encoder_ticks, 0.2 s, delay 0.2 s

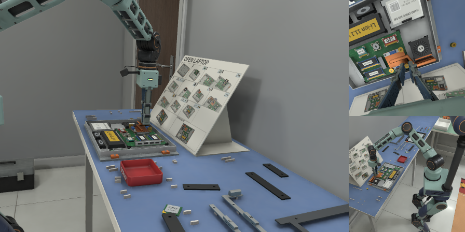R joints 44 58 54 91 -53 59 -131, 570 -87 45, 1 0 -100, 39 92 0, 14. Torso joints 362. Base. Camera -89 -987 329, 65 73 -23, 76 -65 7
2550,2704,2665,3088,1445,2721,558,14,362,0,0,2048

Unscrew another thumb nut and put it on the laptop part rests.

2562,2720,2687,3085,1428,2737,410,29,362,0,0,2048
